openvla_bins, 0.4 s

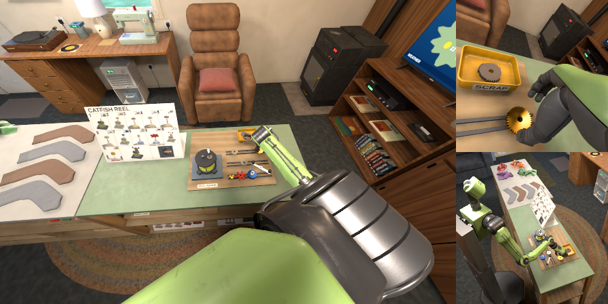R 178 -37 861, 0 56 83, 49 -72 49, 58, tips 15 10 124, 24 84 126, 6 83 125, -10 40 65. Base. Head -31 56. Camera 759, 0 -56 -83

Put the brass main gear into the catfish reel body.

128 133 135 129 125 124 155 128 128 128 128 128 128 128 128 128 128 128 128 128 128 128 128 128
